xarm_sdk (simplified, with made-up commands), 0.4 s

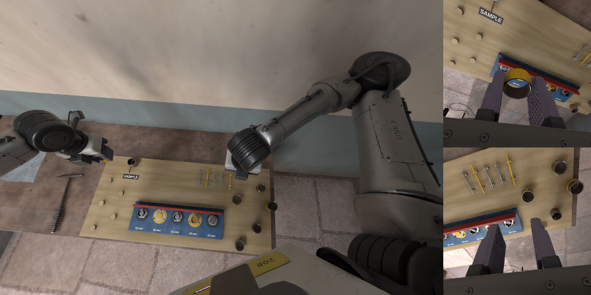R 304 -114 342, 0 0 -100, -47 -88 1, 35. L 487 298 354, 0 1 -100, -17 -99 -1, 31. Base. Head -19 69. Camera 213 -19 830, 34 -12 -93, -33 -95 0
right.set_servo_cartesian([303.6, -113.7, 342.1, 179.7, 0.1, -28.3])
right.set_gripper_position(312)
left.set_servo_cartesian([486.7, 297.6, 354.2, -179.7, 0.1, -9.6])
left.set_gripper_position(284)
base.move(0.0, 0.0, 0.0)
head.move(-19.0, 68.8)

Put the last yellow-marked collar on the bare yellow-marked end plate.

right.set_servo_cartesian([303.0, -112.7, 342.0, 179.7, 0.1, -28.3])
left.set_servo_cartesian([486.0, 298.6, 354.4, -179.6, 0.1, -9.6])
left.set_gripper_position(0)
base.move(-26.3, 12.0, 11.0)
